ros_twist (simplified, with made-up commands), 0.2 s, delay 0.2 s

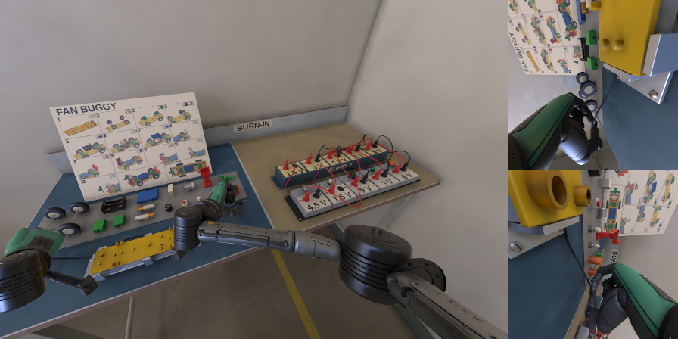R 515 44 37, 37 -71 -59, 89 46 0, 1, tips 17 35 106, 22 56 108, 7 45 63, -10 43 56, -22 42 51. L 346 523 37, -11 80 -59, -99 -13 1, 1, tips 19 -35 107, 18 -57 108, 6 -45 63, -10 -43 56, -22 -42 51. Base. Head 0 31. Camera 161 0 473, 76 0 -64, 0 -100 0

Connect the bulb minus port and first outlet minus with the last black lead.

right_twist: {linear: {x: 0.005, y: -0.032, z: 0.134}, angular: {x: 0.39, y: -0.04, z: -0.21}}
right_gripper: {position: 0.000}
right_thumb: {thumb_x: 0.000, thumb_y: 0.000, thumb_z: 0.000}
right_index: {index_x: 0.000, index_y: 0.000, index_z: 0.000}
right_middle: {middle_x: 0.000, middle_y: 0.000, middle_z: 0.000}
right_ring: {ring_x: 0.000, ring_y: 0.000, ring_z: 0.000}
right_little: {little_x: 0.000, little_y: 0.000, little_z: 0.000}
left_twist: {linear: {x: 0.047, y: -0.092, z: 0.133}, angular: {x: -0.38, y: -0.02, z: -0.05}}
left_gripper: {position: 0.000}
left_thumb: {thumb_x: 0.000, thumb_y: 0.000, thumb_z: 0.000}
left_index: {index_x: 0.000, index_y: 0.000, index_z: 0.000}
left_middle: {middle_x: 0.000, middle_y: 0.000, middle_z: 0.000}
left_ring: {ring_x: 0.000, ring_y: 0.000, ring_z: 0.000}
left_little: {little_x: 0.000, little_y: 0.000, little_z: 0.000}
cmd_vel: {linear: {x: 0.000, y: 0.000}, angular: {z: 0.00}}
head: {pan: 0.00, tilt: 0.00}
